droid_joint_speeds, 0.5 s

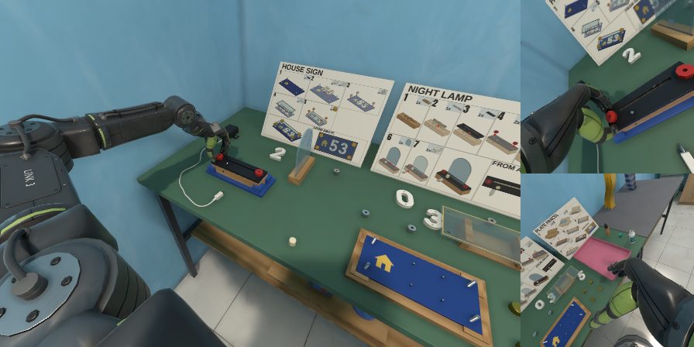R joints 78 114 -37 138 -82 76 -65, 322 -363 1107, 56 52 -65, 47 -84 -27, 96, tips 15 -12 123, 21 106 124, 4 106 125, -13 107 122, -28 104 102. L joints 93 85 -101 86 84 -45 12, 479 550 848, 0 0 -100, -99 -13 0, 34, tips 15 -22 124, 24 -71 125, 6 -71 125, -9 -40 66, -22 -39 59. Torso joints 330. Base. Head 39 41. Camera 85 53 1306, 59 47 -66, 63 -78 0

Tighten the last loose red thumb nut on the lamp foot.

[0.00, 0.00, 0.00, 0.00, 0.00, 0.00, 0.00, 0.00, 0.000, 0.000, 0.000, 0.000, 0.000, 0.000, 0.000, 0.000, 0.000, 0.000, 0.000, 0.000, 0.000, 0.000, 0.000, -0.01, -0.02, 0.02, 0.12, -0.42, -0.15, 0.71, 0.67, -0.002, 0.009, 0.002, 0.000, -0.004, 0.002, 0.000, -0.002, 0.002, -0.001, 0.000, 0.002, 0.001, 0.000, 0.001, 0.000, 0.000, 0.000, 0.000, 0.00, 0.00]
